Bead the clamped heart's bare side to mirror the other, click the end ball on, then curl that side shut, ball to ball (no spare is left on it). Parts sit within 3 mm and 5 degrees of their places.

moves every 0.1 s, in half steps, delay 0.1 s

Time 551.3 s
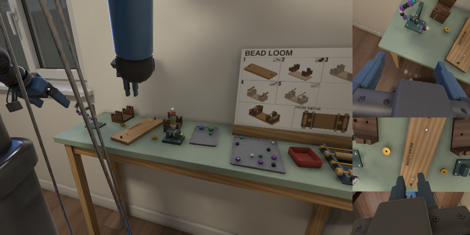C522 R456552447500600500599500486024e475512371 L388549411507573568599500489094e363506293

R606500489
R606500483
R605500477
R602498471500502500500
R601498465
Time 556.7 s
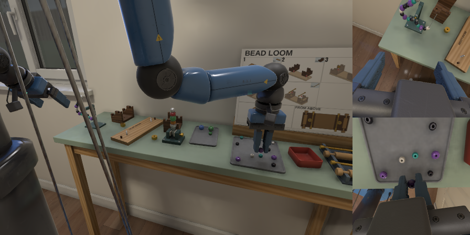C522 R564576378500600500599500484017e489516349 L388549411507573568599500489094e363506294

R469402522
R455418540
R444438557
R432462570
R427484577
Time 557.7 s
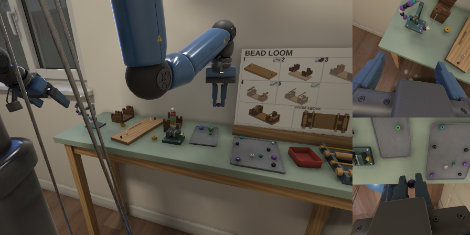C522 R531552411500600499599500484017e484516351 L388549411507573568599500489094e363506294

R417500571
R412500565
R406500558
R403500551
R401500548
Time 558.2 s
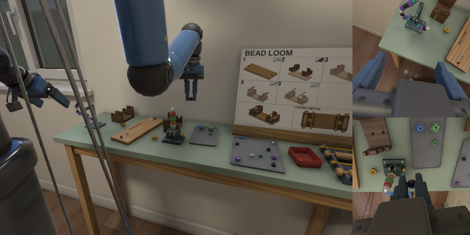C522 R507552428500600499599500484017e484516356 L388549411507573568599500489094e363506294

R398500542
R395502537501498502500
R394502533
R393500532
R393500527
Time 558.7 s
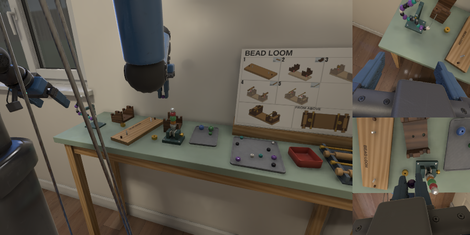C522 R479552439500600500599500485017e480515363 L388549411507573568599500489094e363506294

R392502525
R392502521
R391500519
R390500517501498502500
R388502514
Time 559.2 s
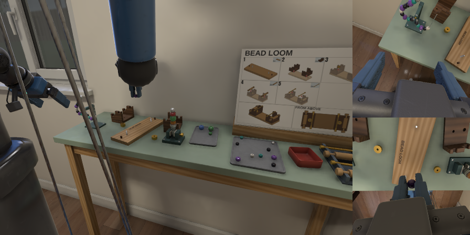C522 R449553445500600500599500485017e472512372 L388549411507573568599500489094e363506294

R390502513
R391500510
R393500509
R398500506
R411500505
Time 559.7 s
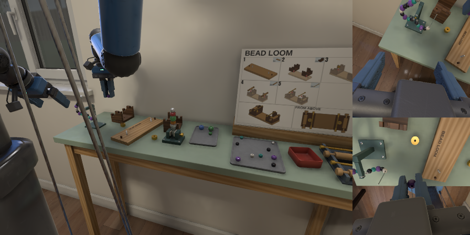C522 R419553448500600500599500486017e459506381 L388549411507573568599500489094e363506294

R430500504500498500500
R456500502
R479498499
hold
R500500500
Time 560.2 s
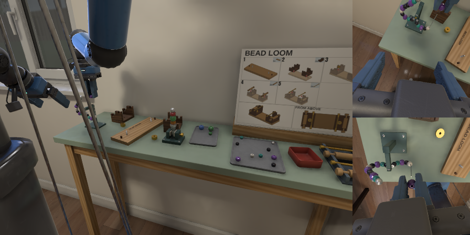C522 R405553448500600500599500487017e453503384 L388549411507573568599500489094e363506294

hold
hold
R501510502
R501520502
R500522500
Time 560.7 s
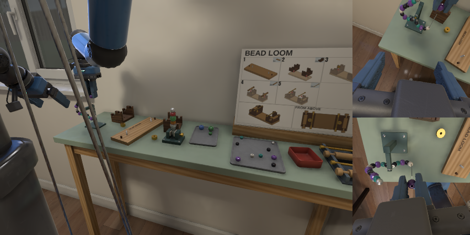C522 R406555448500600500599500487017e453503384 L388549411507573568599500489094e363506294

R500520500
R502520499
R500522500
R500532500
R500540500
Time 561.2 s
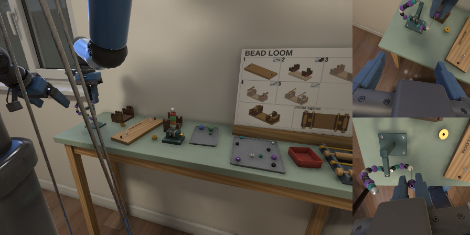C522 R406561448500600500599500487017e453503384 L388549411507573568599500489094e363506294

R499546498
R499546498
R500536500
R500522500
R500510500
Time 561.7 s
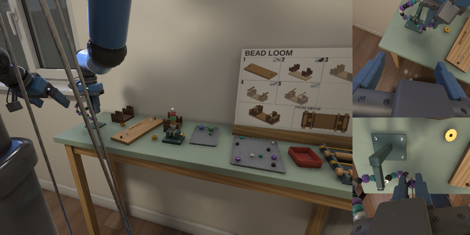C522 R406573448500600500599500487017e452503384 L388549411507573568599500489094e363506294

hold
hold
R500498500500500500510
R500500500500500500508
hold
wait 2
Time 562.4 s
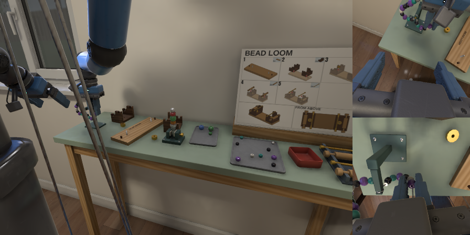C522 R406574448500600500599500487023e452502385 L388549411507573568599500489094e363506294

hold
R502498499
R502490499
R500480500
R500456500
R502432499
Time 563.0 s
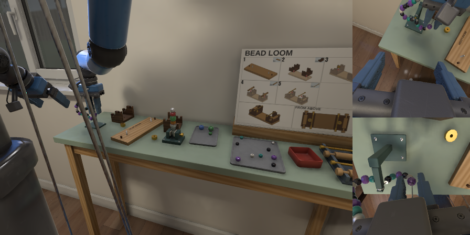C522 R406570448500600500599500487025e453503384 L388549411507573568599500489094e363506294

R513418498
R531420495498500501496
R566450494
R596482490
R608500488499502498500
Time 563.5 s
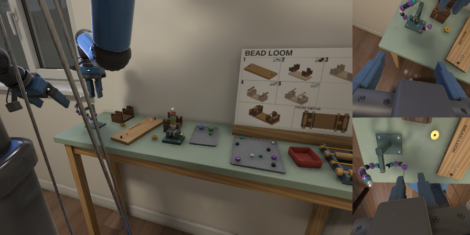C522 R419552447499600500599501487021e460507380 L388549411508573568599500489094e363506294

R611500489
R608500488
R606500489
R608500488
R608500488
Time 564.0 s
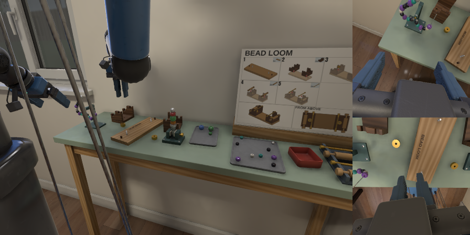C522 R446552444499600500599501486021e473513370 L388549411507573568599500489094e363506294

R607500486
R606500485
R606500483
R605500481500502500500
R606500478
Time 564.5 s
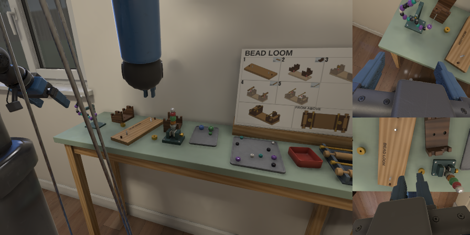C522 R476552440499600500599501486021e480515362 L388549411507573568599500489094e363506294

R605500474
R605500472
R604500470
R602500467501502497500
R603500464
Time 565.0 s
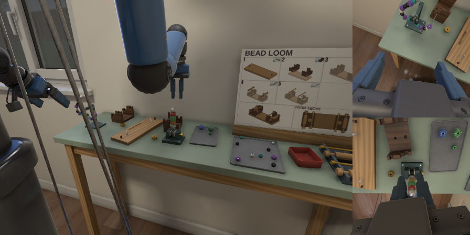C522 R505552432499600500599501485021e485515358 L388549411507573568599500489094e363506293

R602500462
R600500459
R598502455
R597502453
R597500453
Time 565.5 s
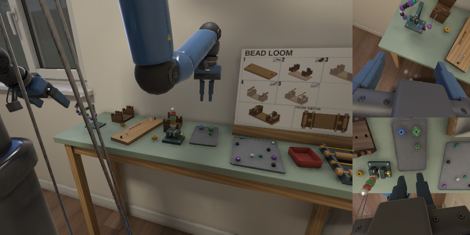C522 R532552420499600500599501485021e489515357 L388549411507573568599500489094e363506293

R598500451
R597502449499502498500
R597504449
R597510452
R593520453
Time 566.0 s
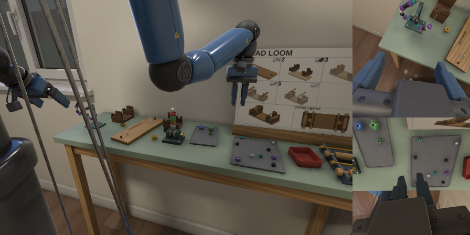C522 R559553406499600501599501484021e499513359 L388549411507573568599500489094e363506294

R585542460
R572566466
R552586478
R536596487
R523590493
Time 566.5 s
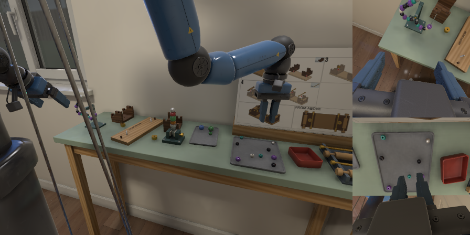C522 R578573396499600500599501484021e508511360 L388549411507573568599500489094e363506293

R517574498
R509548500
R504522500
R502508499
hold
